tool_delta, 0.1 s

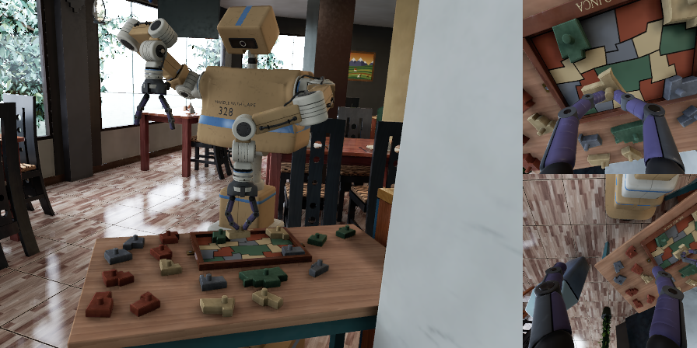R -354 171 1370, 0 100 0, 91 0 -41, 126, tips 0 -74 146, 0 74 147. L -39 450 1177, 1 100 0, 100 -1 5, 8, tips 0 12 145, 0 -12 146. Base. Camera 1261, 1 23 97, 100 -5 0

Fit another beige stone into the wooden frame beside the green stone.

R500499500500500500500 L510444502501499512492t500489495i500518492 B500500500
